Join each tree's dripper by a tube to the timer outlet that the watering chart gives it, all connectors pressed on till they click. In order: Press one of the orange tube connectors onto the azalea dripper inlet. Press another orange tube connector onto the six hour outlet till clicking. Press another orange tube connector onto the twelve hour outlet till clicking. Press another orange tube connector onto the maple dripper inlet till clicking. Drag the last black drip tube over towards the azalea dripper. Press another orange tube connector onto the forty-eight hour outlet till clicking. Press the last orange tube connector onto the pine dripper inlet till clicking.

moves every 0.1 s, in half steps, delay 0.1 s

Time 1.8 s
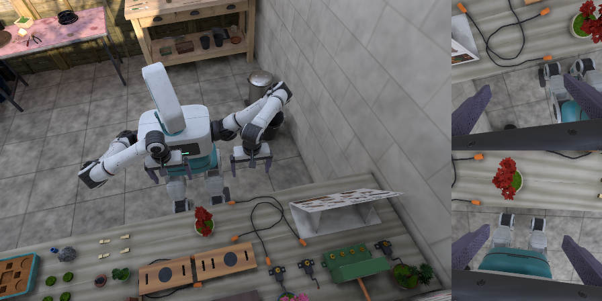C556 R432728371500600500401500489128e366694361 L513731379500600500401500489128e546682444

hold
R500496500 L500496500
R500482500e500482500 L500482500e500482500
R500466500e500466500 L500466500e500464500
R500454500e500456500 L500454500e500456500
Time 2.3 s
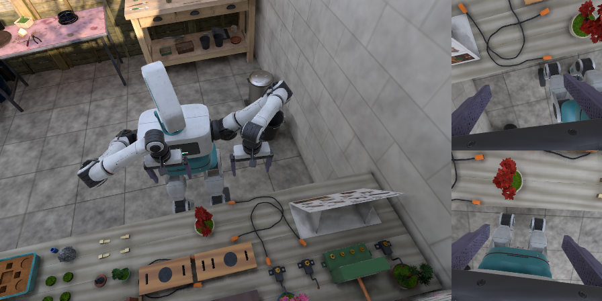C556 R432725371500600500401500489128e367693361 L513728379500600500401500489128e546681444

R500448500e503454504 L500448500e498454499
R500450500e501454503 L500450500e498456499
R500458500e500458500 L500458500e500458500
R500462500e500460500 L500462500e500458500
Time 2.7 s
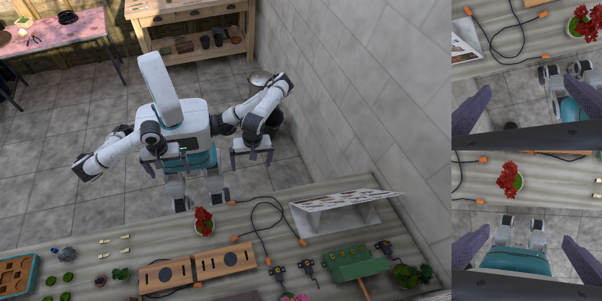C556 R432714371500600500401500489128e367683361 L513717379500600500401500489128e545671444

R500462500e500460500 L500462500e500460500
R500468500e498464499 L500466500e502462501
R500480500e497474496 L500480500e504472500
hold
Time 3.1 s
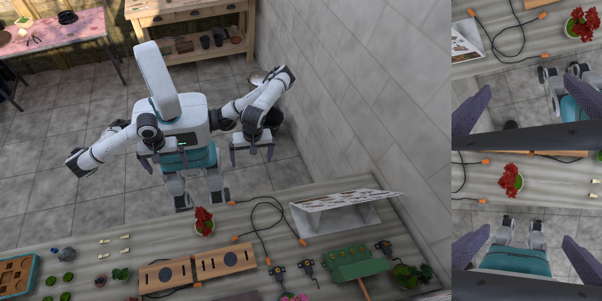C556 R432706371500600500401500489128e367674361 L513710379500600500401500489128e545662444

L500502500
hold
hold
hold
R500500500 B500500502
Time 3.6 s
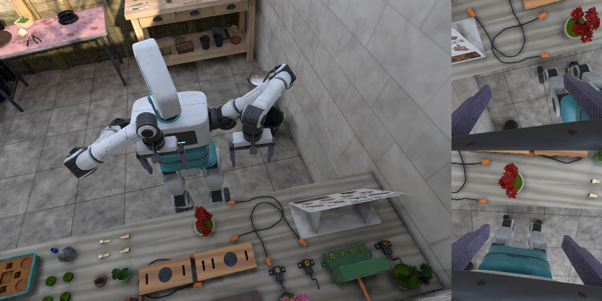C556 R432706371500600500401500489128e366673361 L513710379500600500401500489128e546661444

B500500508
B500500517
B500500525
L502500501 B500500533
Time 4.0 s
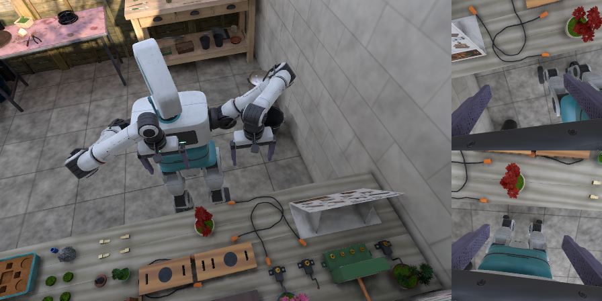C556 R434706371500600500401500486128e369673359 L515710381500600500401500487128e546661447

B500500540
R502500501 B500500548
B500500554
B500500560
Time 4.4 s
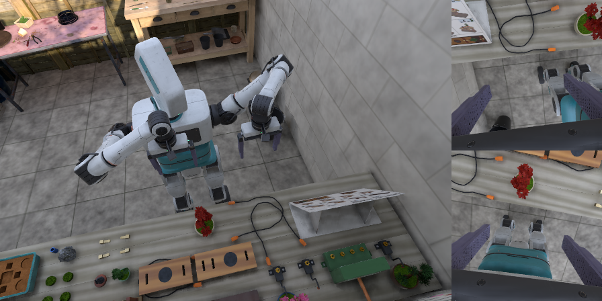C556 R443706372500600500403500475128e380673353 L522710392500600500403500475128e545661461

L500500503 B500500565
B500500570
B500500575
B500500578
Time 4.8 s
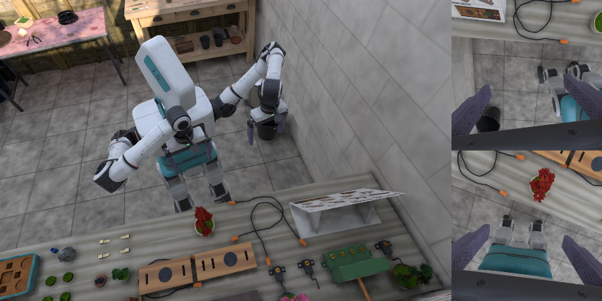C556 R458706377500600500410500456128e399673345 L531710412500600500410500456128e540661484

B500500580
B500500581
B500500582
B500500582
